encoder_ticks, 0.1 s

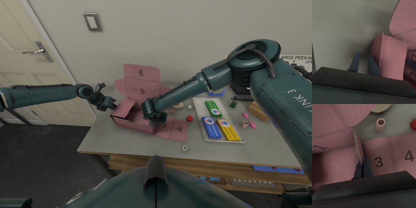R joints 103 2 -126 98 70 -65 121, 472 -9 24, 45 -13 -89, -29 -96 0, 2. L joints 95 53 -117 92 105 -38 13, 544 231 38, 31 -40 -86, -34 -89 30, 25. Torso joints 330. Base. Head 0 43. Camera 111 0 484, 73 0 -68, 0 -100 0
3218,2070,613,3167,2847,1310,3426,2,3131,2655,713,3096,3241,1617,2195,25,330,0,0,2048,2048,2538

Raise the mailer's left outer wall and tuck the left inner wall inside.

3207,2067,607,3158,2840,1314,3433,0,3055,2650,803,2998,3420,1540,1993,27,332,0,0,2048,2049,2538
